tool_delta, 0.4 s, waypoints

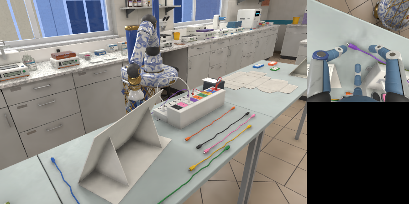R -114 544 1027, 1 100 1, 86 -2 50, 62, tips 0 -39 146, 34 19 147, -34 19 147. Base. Camera 593, -2 42 91, 100 4 0

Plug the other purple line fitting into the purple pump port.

R499500502500500500493t500495500i490495501m509495501 B500500500
